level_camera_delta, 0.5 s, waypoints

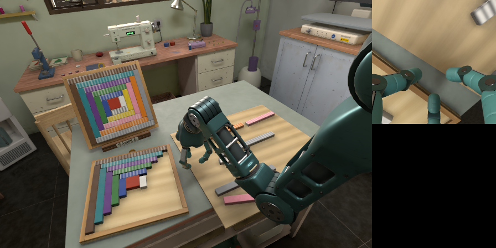R -10 511 473, -2 100 0, 47 0 -88, 38, tips 0 -28 152, 24 14 153, -24 14 152. Base. Camera 583, -4 60 80, 100 7 0

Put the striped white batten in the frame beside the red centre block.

R641500537500541498501t500500500i500501500m500501500 B500500500
